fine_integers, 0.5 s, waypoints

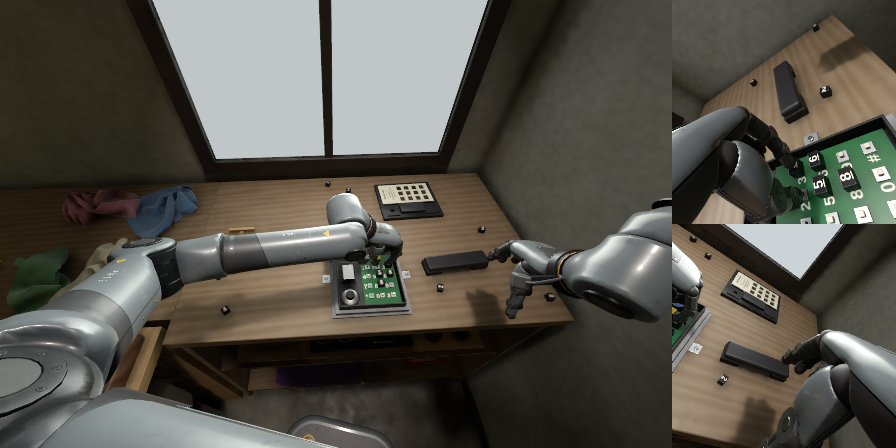R 436 -251 194, 0 0 -100, 100 0 0, 96, tips 17 -13 122, 29 106 123, 6 107 125, -18 107 121. L 537 -29 59, 1 -1 -100, -52 85 -1, 9, tips 17 -27 124, 25 -63 124, 6 -43 74, -13 -40 67. Base. Head 11 48. Camera 125 15 642, 65 13 -75, 20 -98 0
43557,-25050,19440,22210,22211,21,9600,1685,-1271,12193,2906,10598,12349,560,10701,12461,-1797,10681,12108,53699,-2893,5892,-8450,30199,-156,937,1679,-2738,12385,2499,-6306,12377,560,-4345,7431,-1310,-4013,6652,0,0,0,1999,8435

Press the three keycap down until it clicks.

43689,-24977,19386,22214,22217,-3,9600,1682,-1266,12195,2905,10593,12350,560,10697,12462,-1797,10676,12109,53551,-2569,6611,-8484,30248,42,1111,1638,-2708,12386,2498,-6803,12594,560,-4347,7443,-1314,-4013,6663,3,4,1,2000,8435
